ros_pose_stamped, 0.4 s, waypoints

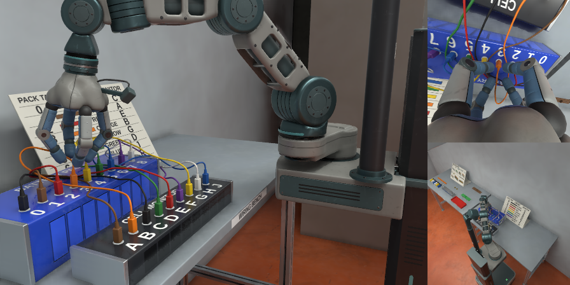R 448 533 172, 16 6 -99, 46 88 13, 30, tips 0 -25 157, 24 0 157, 0 24 157, -24 0 157. Base. Camera -119 1043 360, 45 -87 -23, -89 -46 -1
pose: {position: {x: 0.4478, y: 0.5327, z: 0.1716}, orientation: {x: 0.240, y: 0.967, z: 0.048, w: 0.071}}
gripper: {position: 0.0303}
thumb: {thumb_x: 0.0000, thumb_y: -0.0254, thumb_z: 0.1570}
index: {index_x: 0.0241, index_y: 0.0000, index_z: 0.1566}
middle: {middle_x: 0.0000, middle_y: 0.0240, middle_z: 0.1565}
ring: {ring_x: -0.0237, ring_y: 0.0000, ring_z: 0.1566}
base: {forward: 0.0000, left: 0.0000, turn_left: 0.000}

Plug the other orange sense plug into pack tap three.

pose: {position: {x: 0.4012, y: 0.5187, z: 0.2379}, orientation: {x: 0.239, y: 0.952, z: 0.100, w: 0.164}}
gripper: {position: 0.0393}
thumb: {thumb_x: 0.0000, thumb_y: -0.0294, thumb_z: 0.1580}
index: {index_x: 0.0297, index_y: 0.0000, index_z: 0.1580}
middle: {middle_x: 0.0000, middle_y: 0.0292, middle_z: 0.1577}
ring: {ring_x: -0.0293, ring_y: 0.0000, ring_z: 0.1577}
base: {forward: 0.0000, left: 0.0000, turn_left: 0.001}
